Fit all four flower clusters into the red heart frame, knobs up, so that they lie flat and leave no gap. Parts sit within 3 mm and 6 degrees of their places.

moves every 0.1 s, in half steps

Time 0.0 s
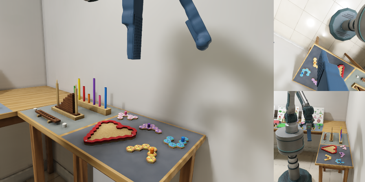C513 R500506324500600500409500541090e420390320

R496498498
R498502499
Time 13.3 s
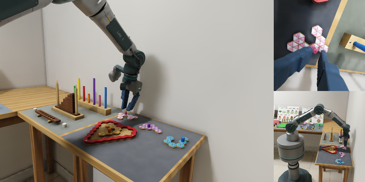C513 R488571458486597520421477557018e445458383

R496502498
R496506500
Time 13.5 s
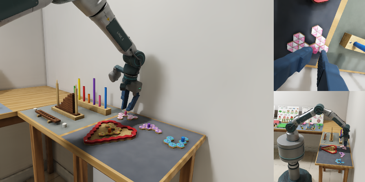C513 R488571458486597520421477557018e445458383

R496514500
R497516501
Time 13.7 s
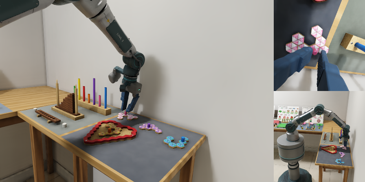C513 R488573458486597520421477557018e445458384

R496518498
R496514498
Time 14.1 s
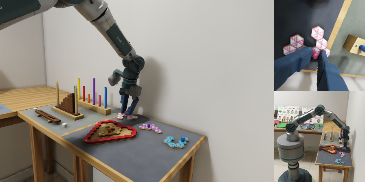C513 R487576458486597520421477557018e446460384

hold
R498500499500500500482
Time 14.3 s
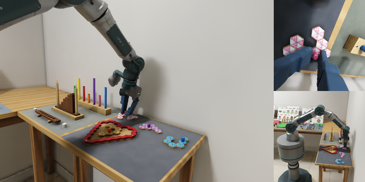C513 R488577458486597520421477557018e446460385

R499498497
hold
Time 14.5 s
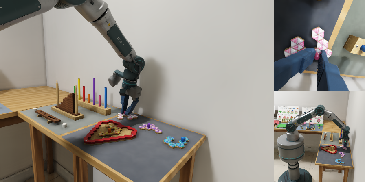C513 R488577458486597520421477557011e446461385

R499498497
hold
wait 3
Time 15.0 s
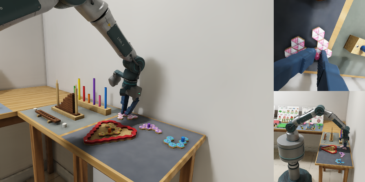C513 R488577458486597520422477557010e447461384

R498484499
R499470497
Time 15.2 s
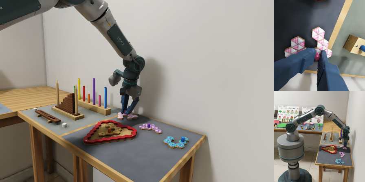C513 R488575458486597520421477557010e446460384

R495456488501492498500
R488454476500480500500
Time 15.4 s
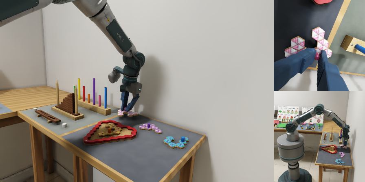C513 R487571456486597520419477554010e445458383

R478460455499460502500
R471472435497442501500
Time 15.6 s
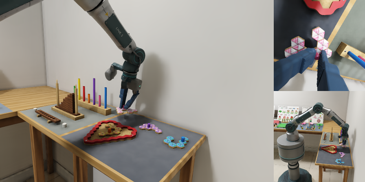C513 R485567451483597517412477541010e444454380

R464484413497428501500
R459492402497418501500
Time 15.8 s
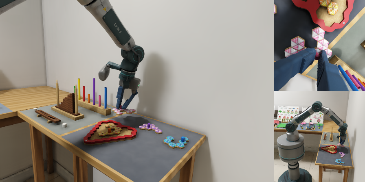C513 R482566442479597512404478516010e443450377

R457498396497412501500
R457498396497410501500
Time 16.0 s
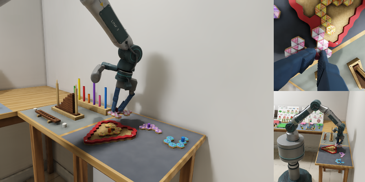C513 R478566432477597505403478485010e442446374

R458496395497410501500
R458496395496412500500
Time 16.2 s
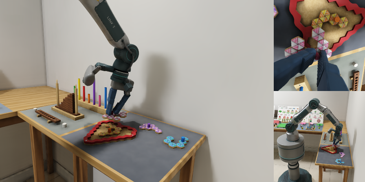C513 R474566421477597498413479456010e440443371

R458496395496412500500
R461496398496412500500
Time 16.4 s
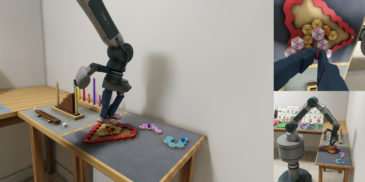C513 R470566411480597490430478432010e437439368

R465498407497420501500
R470500419498430499500
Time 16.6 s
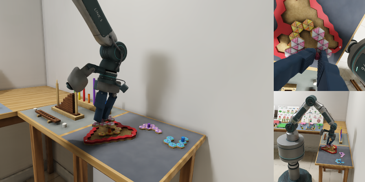C513 R466566402483597485451478415010e434435365

R477506441498450499500
R485514463498468499500
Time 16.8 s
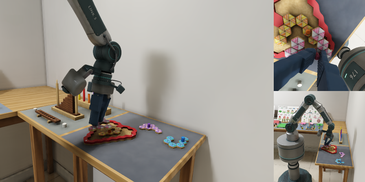C513 R464567396486597482465478409010e432433363

R493522483498484499500
R497524494
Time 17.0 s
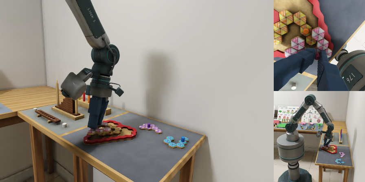C513 R464570395487597481470478407010e432433363

R496516498
hold
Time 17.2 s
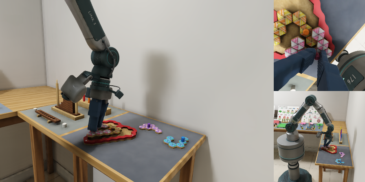C513 R464572395487597481469478407010e433434364

hold
hold
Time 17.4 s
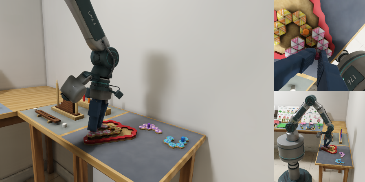C513 R464572395487597481469478407010e433434364

R499500497499502502500
R501502498498502504500
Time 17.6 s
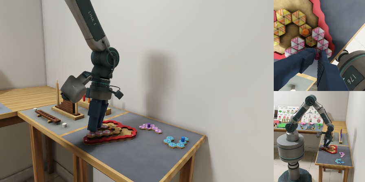C513 R464572395486597481469477408010e433434364

R501506498
R499508497
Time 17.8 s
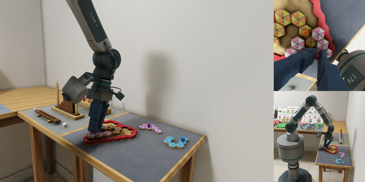C513 R464573395485597480469477408010e434435365

R497508496
R498508499
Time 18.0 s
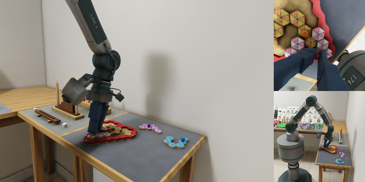C513 R464574395486597480469477408010e435436365

R498506499
R498506499
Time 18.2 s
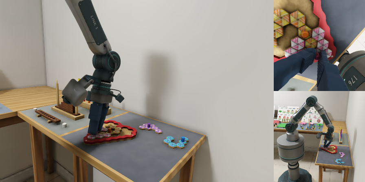C513 R464575395486597480469477408010e435436366

R498504499501500498500
R498502499
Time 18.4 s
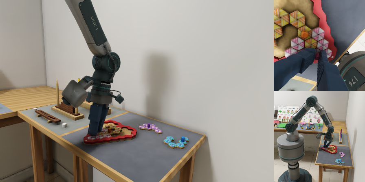C513 R464576395486597481469477408010e435437366

R498500499
hold
hold
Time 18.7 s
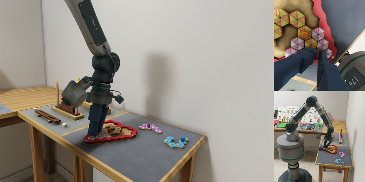C513 R464576395486597481469477408010e435437366

R498498499500500500510
R498498499500500500508
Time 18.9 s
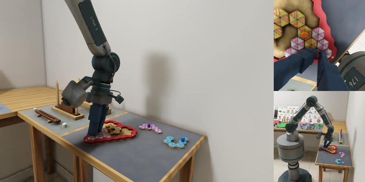C513 R464576395486597481469477408011e435437366

hold
hold
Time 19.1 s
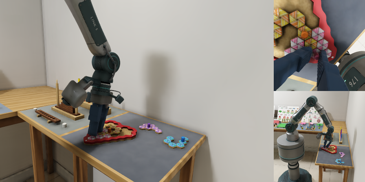C513 R464576395486597480469477408018e435437366

R498496499
R498484499
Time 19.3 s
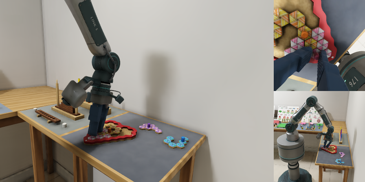C513 R464576395486597481469477408018e435437366

R500470500
R509460505500506500500
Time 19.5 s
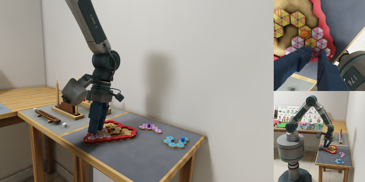C513 R464573395486597481469477408018e434435365

R523458512500516500500
R552472525499532497500
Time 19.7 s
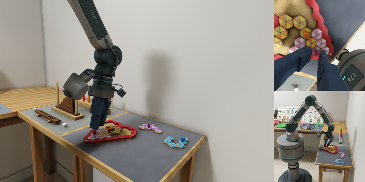C513 R467569396485597481464477409018e434434363

R577488538499546497500
R598500549497558496500
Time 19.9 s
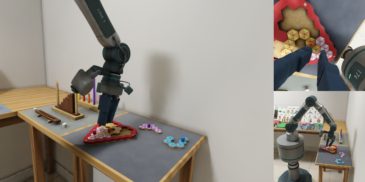C513 R474567400484597483451477416018e438437364

R611500556497566496500
R616500558498570495500
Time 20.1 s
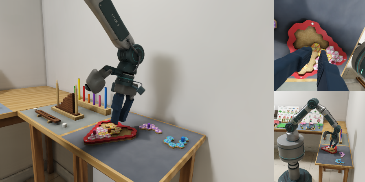C513 R485567406481597486433476430018e445443367

R614500557498570495500
R604508552497564496500
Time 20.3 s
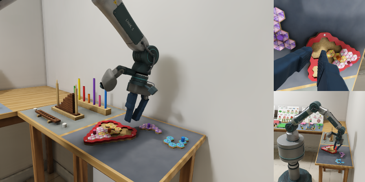C513 R498568412479597490417477449018e452450369

R591516545497554496500
R564518533499540497500
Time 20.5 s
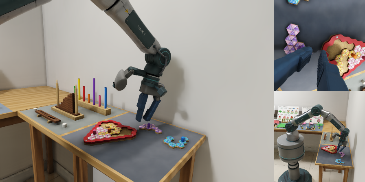C513 R505569415477597492410476463018e458458371

R539512520502526496500
R516504508502512496500
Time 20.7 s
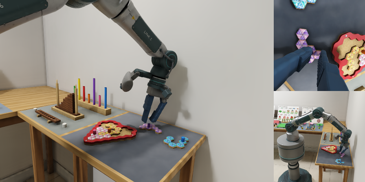C513 R512571419477597495406476477018e461462371

hold
hold
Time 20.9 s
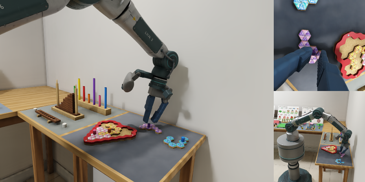C513 R513571419478597495405477478018e461463372

R497498501
hold
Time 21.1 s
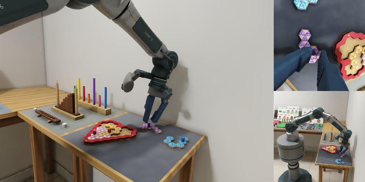C513 R513571419478597495405477478018e461463372

R497502501
R497506501
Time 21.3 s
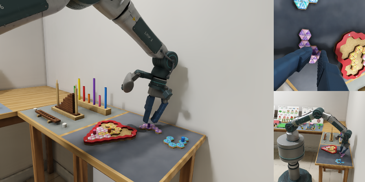C513 R513571420478597495405478478018e461463372

R497512501
R498516499501500498500
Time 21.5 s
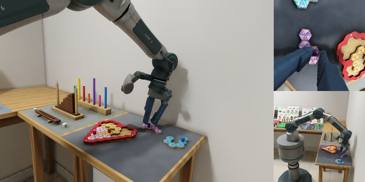C513 R513573420478597496405478478018e461464372

R496516498
R496514498
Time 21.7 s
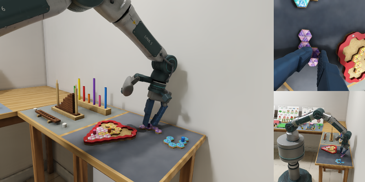C513 R513575420479598496405478478018e461464372

R498508499
R498506499
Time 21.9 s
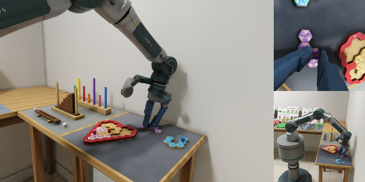C513 R513576420479598496405478478018e462465373

hold
R496502498500500500482
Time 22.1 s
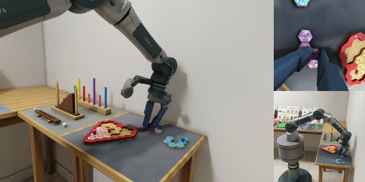C513 R513577420479598496405478478018e462465373

R498498499
R500498500
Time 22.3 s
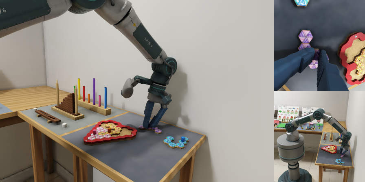C513 R513577420478598496405478478011e462466373

hold
hold
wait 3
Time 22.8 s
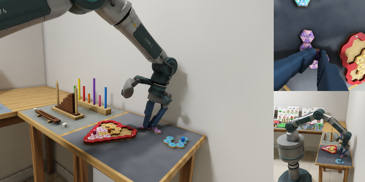C513 R513577420478598496405478478010e462466373

R498484499
R496470498
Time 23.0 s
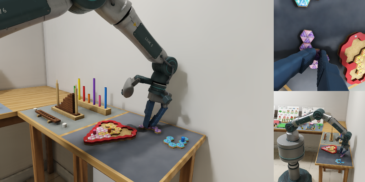C513 R513575420478598496405478478010e462466373

R493456496500508500500
R487454495500520500500
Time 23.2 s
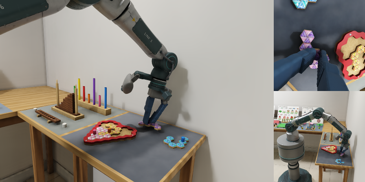C513 R513571420478598497404478481010e461463372

R478460491500540500500
R465474484500556500500
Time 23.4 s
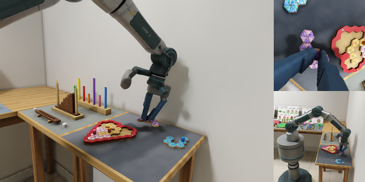C513 R510568419478598500402478497010e459459370

R457486482502572501500
R454492480503582499500
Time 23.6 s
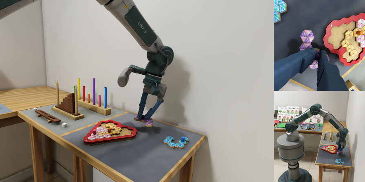C513 R506567417479598506405478523010e456453367

R453494478503586499500
R451496477503586499500
